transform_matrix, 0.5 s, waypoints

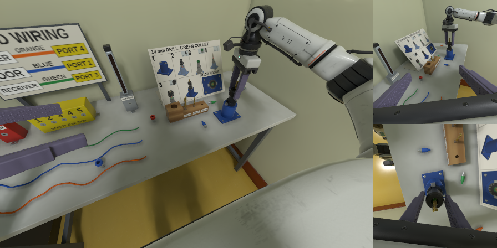R 518 -412 147, 0 0 -100, 96 -28 0, 54. L 386 135 289, 45 -82 -35, -87 -49 2, 128. Camera 143 -29 471, 62 -25 -74, -37 -93 0
right matrix: 0.279 0.960 0.004 0.518 0.960 -0.279 0.003 -0.412 0.004 0.003 -1.000 0.147; gripper: 0.054
left matrix: 0.193 -0.874 0.447 0.386 -0.299 -0.486 -0.822 0.135 0.935 0.025 -0.355 0.289; gripper: 0.128

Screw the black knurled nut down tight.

right matrix: -0.724 0.690 0.000 0.518 0.690 0.724 0.005 -0.413 0.004 0.004 -1.000 0.148
left matrix: 0.193 -0.874 0.446 0.386 -0.299 -0.486 -0.822 0.135 0.935 0.025 -0.355 0.289
